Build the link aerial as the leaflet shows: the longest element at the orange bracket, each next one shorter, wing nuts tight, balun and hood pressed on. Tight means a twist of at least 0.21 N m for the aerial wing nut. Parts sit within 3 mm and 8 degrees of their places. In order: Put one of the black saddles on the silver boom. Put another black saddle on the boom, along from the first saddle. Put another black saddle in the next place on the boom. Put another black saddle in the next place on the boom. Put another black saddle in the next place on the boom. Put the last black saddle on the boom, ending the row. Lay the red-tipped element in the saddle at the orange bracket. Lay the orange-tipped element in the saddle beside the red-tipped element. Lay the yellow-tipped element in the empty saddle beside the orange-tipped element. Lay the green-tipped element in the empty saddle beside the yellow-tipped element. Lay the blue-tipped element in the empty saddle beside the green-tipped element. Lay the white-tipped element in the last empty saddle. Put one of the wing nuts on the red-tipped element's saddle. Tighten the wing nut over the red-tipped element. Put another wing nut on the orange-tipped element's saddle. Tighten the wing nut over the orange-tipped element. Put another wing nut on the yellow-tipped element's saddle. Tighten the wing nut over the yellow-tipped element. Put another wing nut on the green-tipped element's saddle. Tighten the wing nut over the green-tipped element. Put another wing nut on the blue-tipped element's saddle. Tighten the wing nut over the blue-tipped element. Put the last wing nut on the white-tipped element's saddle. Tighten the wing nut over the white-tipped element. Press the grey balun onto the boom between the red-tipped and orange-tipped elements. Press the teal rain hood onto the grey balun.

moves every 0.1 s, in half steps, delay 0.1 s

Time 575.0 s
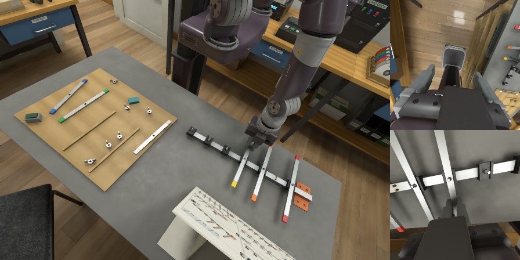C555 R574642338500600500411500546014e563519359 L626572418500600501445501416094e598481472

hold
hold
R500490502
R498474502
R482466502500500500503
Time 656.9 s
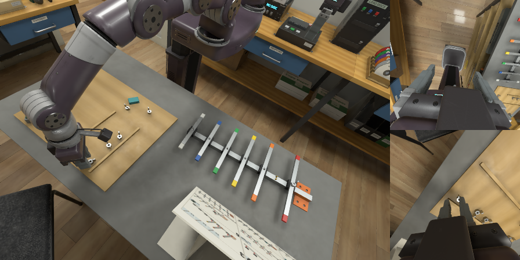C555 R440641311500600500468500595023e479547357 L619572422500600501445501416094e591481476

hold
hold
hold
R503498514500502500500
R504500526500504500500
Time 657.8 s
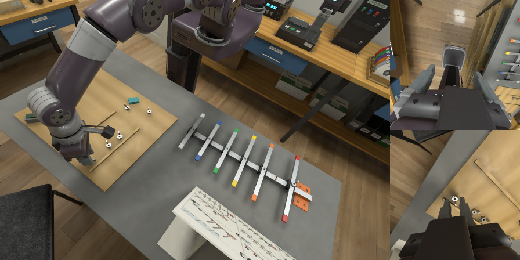C555 R441642314500600500470501595023e479545358 L619572422500600500445501416094e591481476

R502514502
R502504502
R502500502
hold
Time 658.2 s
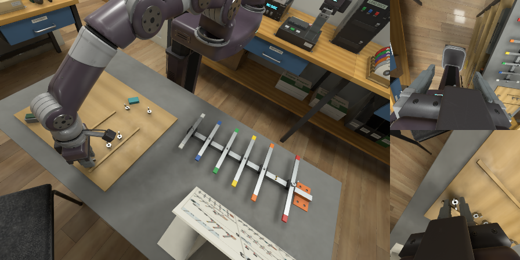C555 R441645314501600500470500595023e478548358 L619572422500600501445501416094e591481476

R502498502500500502477
hold
hold
hold
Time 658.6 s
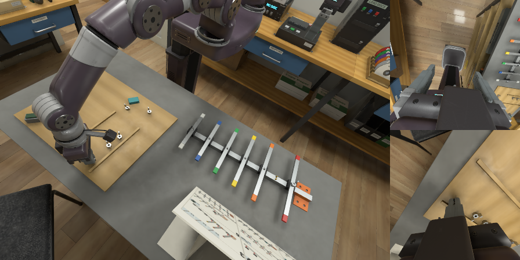C555 R441645314500600500470500595003e479548358 L619572422500600501445501416094e591481476

R500488500
R500470502
R510450503
R528434504500498498500
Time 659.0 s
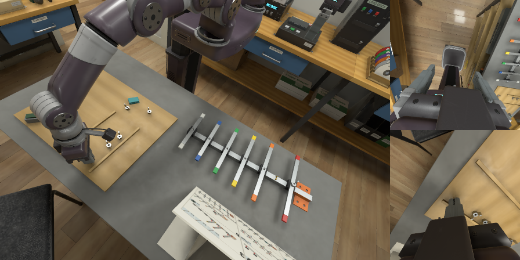C555 R440643314499600500470500595002e479546358 L619572422500600501445501416094e591481476

R554438502502494498500
R584460503502488500500
R602480504502484500500
R606492503500484498500
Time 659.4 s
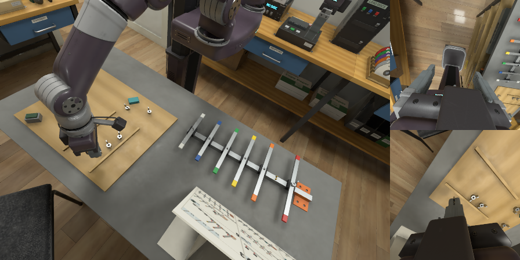C555 R451631314499600499465500594002e486531359 L619572422500600501445501416094e591481476

R608498503500484498500
R608500505502482498500
R608498505502482498500
R608498505500482498500
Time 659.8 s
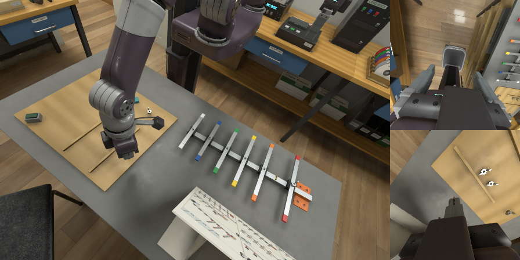C555 R474630314499600500453500588002e498522357 L619572422500600501445501416094e591481476

R606500503500482498500
R606500503500482498500
R608500505500482498500
R608498505500482498500
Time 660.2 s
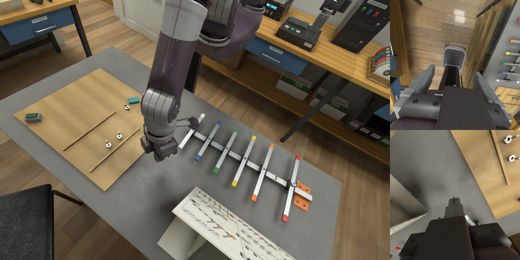C555 R497631315499600500442500581002e511518356 L619572422500600501445501416094e591481476

R608498505500484498500
R606498505500484498500
R606498503500482498500
R606500505500482498500
